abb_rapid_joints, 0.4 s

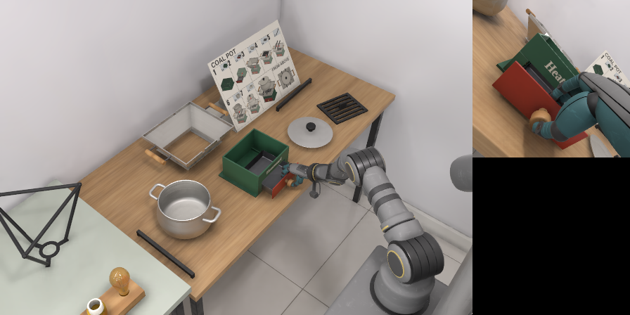R joints 30 72 -10 77 123 43 -143, 583 -257 46, 36 0 -93, 93 4 36, 28, tips 13 18 104, 18 58 106, 4 58 106. Torso joints 577. Base. Camera -46 767 1396, 45 -53 -72, -76 -65 0
MoveAbsJ [29.9,71.8,-10.4,77.1,122.9,42.6,-143.0], vmax, fine, tool0;
g_MoveTo 28.0;
Set_thumb [13.2,17.6,104.5];
Set_index [17.9,57.8,105.7];
Set_middle [3.6,58.5,105.5];
Set_torso [576.5];
Set_base [0.0,0.0,0.0];

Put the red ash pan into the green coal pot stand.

MoveAbsJ [29.4,73.4,-10.0,73.5,122.7,41.4,-141.6], vmax, fine, tool0;
g_MoveTo 13.5;
Set_thumb [15.9,43.5,96.4];
Set_index [17.0,40.1,99.8];
Set_middle [3.8,48.8,101.7];
Set_base [-0.2,0.1,0.0];
